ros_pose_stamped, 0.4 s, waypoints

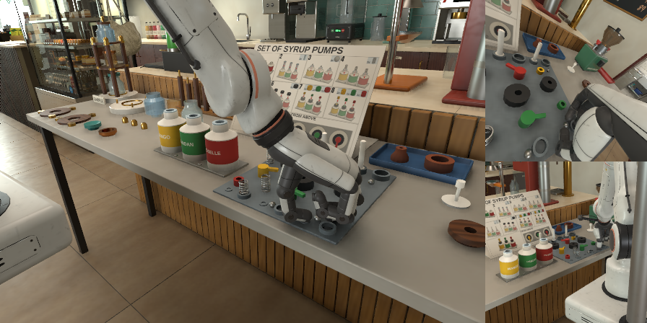R 468 -398 -1, 0 0 -100, 56 -83 0, 8, tips 25 46 154, 25 88 157, 9 62 105, -14 57 94, -31 55 84. Base. Camera 19 -576 338, 73 55 -41, 59 -81 -4
pose: {position: {x: 0.4680, y: -0.3985, z: -0.0012}, orientation: {x: -0.955, y: -0.295, z: -0.001, w: 0.001}}
gripper: {position: 0.0078}
thumb: {thumb_x: 0.0245, thumb_y: 0.0456, thumb_z: 0.1545}
index: {index_x: 0.0252, index_y: 0.0878, index_z: 0.1565}
middle: {middle_x: 0.0089, middle_y: 0.0617, middle_z: 0.1052}
ring: {ring_x: -0.0143, ring_y: 0.0569, ring_z: 0.0936}
little: {little_x: -0.0305, little_y: 0.0549, little_z: 0.0841}
base: {forward: 0.0000, left: 0.0000, turn_left: 0.000}

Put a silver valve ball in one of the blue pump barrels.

pose: {position: {x: 0.4679, y: -0.3982, z: -0.0020}, orientation: {x: -0.956, y: -0.295, z: -0.001, w: 0.001}}
gripper: {position: 0.0003}
thumb: {thumb_x: 0.0245, thumb_y: 0.0506, thumb_z: 0.1545}
index: {index_x: 0.0262, index_y: 0.0805, index_z: 0.1567}
middle: {middle_x: 0.0086, middle_y: 0.0620, middle_z: 0.1046}
ring: {ring_x: -0.0145, ring_y: 0.0570, ring_z: 0.0930}
little: {little_x: -0.0302, little_y: 0.0554, little_z: 0.0839}
